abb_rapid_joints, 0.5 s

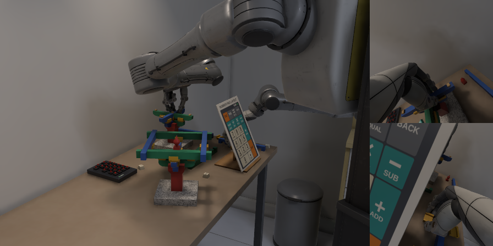R joints 26 32 -49 105 37 -55 28, 572 -67 800, -14 20 -97, 83 56 0, 19, tips 15 31 134, 26 66 136, 7 67 135, -11 47 60. L joints 60 30 -70 90 28 -96 106, 721 116 927, 3 2 -100, -79 -61 -3, 11, tips 16 -35 134, 26 -61 136, 7 -62 135, -11 -47 60. Torso joints 791. Base. Camera -507 711 1288, 85 -44 -29, -46 -89 0
T_ROB_R: MoveAbsJ [25.7,32.4,-48.9,104.7,37.1,-55.4,27.8], vmax, fine, tool0;
T_ROB_R: g_MoveTo 19.2;
T_ROB_R: Set_thumb [15.3,30.9,134.2];
T_ROB_R: Set_index [25.7,65.7,135.5];
T_ROB_R: Set_middle [6.5,67.1,134.8];
T_ROB_R: Set_ring [-10.6,46.9,60.2];
T_ROB_L: MoveAbsJ [59.7,29.6,-69.6,89.8,28.5,-96.4,106.3], vmax, fine, tool0;
T_ROB_L: g_MoveTo 10.6;
T_ROB_L: Set_thumb [16.0,-34.9,134.2];
T_ROB_L: Set_index [25.6,-61.1,136.1];
T_ROB_L: Set_middle [6.8,-62.4,135.4];
T_ROB_L: Set_ring [-10.7,-46.9,60.2];
Set_torso [790.6];
Set_base [0.0,0.0,0.0];

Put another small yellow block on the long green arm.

T_ROB_R: g_MoveTo 4.7;
T_ROB_R: Set_thumb [16.2,45.6,130.3];
T_ROB_R: Set_index [24.1,56.7,132.5];
T_ROB_R: Set_middle [6.7,61.4,132.1];
T_ROB_R: Set_ring [-10.6,46.3,60.5];
T_ROB_L: g_MoveTo 26.2;
T_ROB_L: Set_thumb [14.8,-26.7,134.0];
T_ROB_L: Set_index [25.7,-72.0,136.1];
T_ROB_L: Set_middle [6.8,-71.0,135.4];
T_ROB_L: Set_ring [-10.7,-44.9,65.2];
